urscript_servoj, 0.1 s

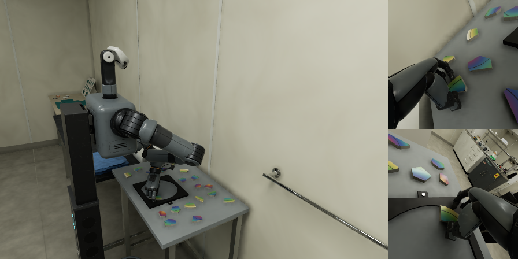R joints 56 30 -102 117 79 -91 -123, 231 -74 12, -1 1 -100, -68 -73 0, 20, tips 17 21 109, 26 69 109, 6 45 64, -14 43 57. L joints -15 59 -36 115 2 -38 55, 413 286 6, 0 0 -100, -99 12 0, 17, tips 17 -22 108, 26 -67 109, 6 -44 75, -13 -40 66. Torso joints 804. Base. Camera -241 -1179 854, 51 79 -34, 85 -53 4
servoj([0.9782, 0.5317, -1.7798, 2.0500, 1.3728, -1.5935, -2.1436]) # right
rq_move(203) # right
set_thumb([0.017, 0.021, 0.109]) # right
set_index([0.026, 0.069, 0.109]) # right
set_middle([0.006, 0.045, 0.064]) # right
set_ring([-0.014, 0.043, 0.057]) # right
servoj([-0.2677, 1.0350, -0.6316, 2.0112, 0.0422, -0.6554, 0.9575]) # left
rq_move(209) # left
set_thumb([0.017, -0.022, 0.108]) # left
set_index([0.026, -0.067, 0.109]) # left
set_middle([0.006, -0.044, 0.075]) # left
set_ring([-0.013, -0.040, 0.066]) # left
set_torso([0.804])
set_base([0.000, 0.000, 0.0000])

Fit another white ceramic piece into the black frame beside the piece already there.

servoj([0.9892, 0.5487, -1.7641, 2.0751, 1.3892, -1.6048, -2.1361]) # right
rq_move(190) # right
set_thumb([0.018, 0.019, 0.108]) # right
set_index([0.026, 0.072, 0.110]) # right
set_middle([0.006, 0.045, 0.065]) # right
set_ring([-0.014, 0.043, 0.058]) # right
servoj([-0.2675, 1.0351, -0.6318, 2.0101, 0.0428, -0.6547, 0.9573]) # left
rq_move(249) # left
set_thumb([0.018, -0.029, 0.106]) # left
set_index([0.025, -0.060, 0.106]) # left
set_middle([0.006, -0.044, 0.073]) # left
set_ring([-0.013, -0.040, 0.064]) # left
set_base([0.000, 0.000, 0.0003])
